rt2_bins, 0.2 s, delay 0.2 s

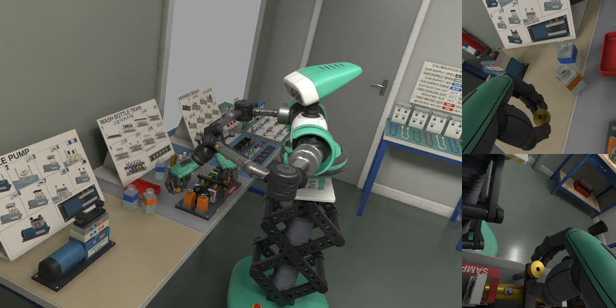R 341 115 95, 1 1 -100, -82 57 0, 26, tips 15 27 124, 24 68 125, 6 68 125, -10 40 66, -21 39 59. L 501 332 136, 0 1 -100, -87 -49 0, 18, tips 14 -30 124, 23 -63 125, 6 -63 125, -10 -43 56, -22 -42 51. Base. Camera 256 1543 882, 5 -91 -42, -98 -14 17

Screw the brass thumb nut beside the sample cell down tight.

0 128 128 128 128 127 101 215 129 134 126 128 124 127 128 124 127 128 128 128 128 128 128 128 128 128 128 128 128 247 128 128 128 128 128 128 128 128 128 128 128 128 128 128 128 128 128 128
